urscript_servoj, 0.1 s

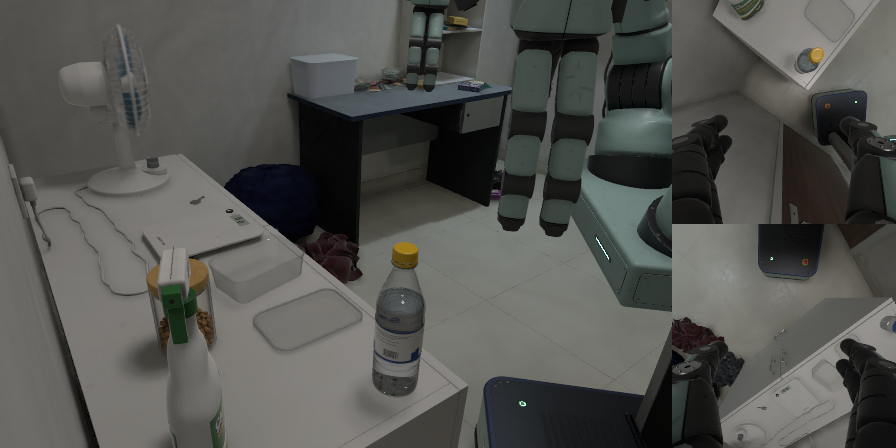R joints -52 28 -27 89 -31 87 -88, 527 -22 349, 3 2 -100, -2 100 2, 148, tips 0 -86 177, 15 84 179, -15 84 179. L joints 21 0 -4 95 -46 93 36, 418 520 359, 0 0 -100, -8 -100 0, 148, tips 0 87 177, 15 -84 178, -15 -84 178. Torso joints 518. Camera 511 961 510, 16 -88 -45, -98 -18 1
servoj([-0.9044, 0.4806, -0.4694, 1.5524, -0.5463, 1.5198, -1.5372]) # right
rq_move(7) # right
set_thumb([0.000, -0.086, 0.177]) # right
set_index([0.015, 0.084, 0.179]) # right
set_middle([-0.015, 0.084, 0.179]) # right
servoj([0.3638, -0.0025, -0.0636, 1.6498, -0.8094, 1.6203, 0.6240]) # left
rq_move(6) # left
set_thumb([0.000, 0.087, 0.177]) # left
set_index([0.015, -0.084, 0.178]) # left
set_middle([-0.015, -0.084, 0.178]) # left
set_torso([0.518])

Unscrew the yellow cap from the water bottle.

servoj([-0.9443, 0.4394, -0.4370, 1.6664, -0.5009, 1.3203, -1.4509]) # right
rq_move(35) # right
set_thumb([0.000, -0.077, 0.177]) # right
set_index([0.015, 0.074, 0.179]) # right
set_middle([-0.015, 0.074, 0.179]) # right
servoj([0.3528, 0.0099, -0.0554, 1.6519, -0.8085, 1.6111, 0.4241]) # left
rq_move(36) # left
set_thumb([0.000, 0.077, 0.177]) # left
set_index([0.015, -0.074, 0.178]) # left
set_middle([-0.015, -0.074, 0.178]) # left
